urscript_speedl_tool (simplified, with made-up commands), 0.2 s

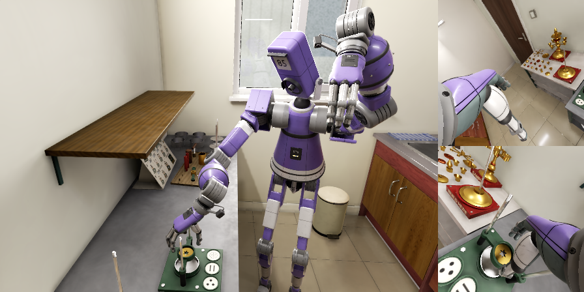R -113 667 710, -2 100 0, -96 -2 -29, 73, tips 15 2 124, 24 91 125, 6 91 125, -10 40 66. L 272 163 595, 0 100 0, 39 0 92, 96, tips 15 12 123, 21 -106 124, 4 -106 125, -13 -107 122. Base. Camera 783, 0 38 93, 100 0 0

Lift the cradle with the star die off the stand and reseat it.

right: speedl(in_tool([-0.001, -0.001, 0.041, 0.00, 0.00, 0.00]), a=5)
right: rq_move(60)
right: set_thumb([0.000, 0.000, 0.000])
right: set_index([0.000, 0.000, 0.000])
right: set_middle([0.000, 0.000, 0.000])
right: set_ring([0.000, 0.000, 0.000])
left: speedl(in_tool([0.000, 0.000, 0.000, 0.00, 0.00, 0.00]), a=5)
left: rq_move(0)
left: set_thumb([0.000, 0.000, 0.000])
left: set_index([0.000, 0.000, 0.000])
left: set_middle([0.000, 0.000, 0.000])
left: set_ring([0.000, 0.000, 0.000])
set_base([0.000, 0.000, 0.00])
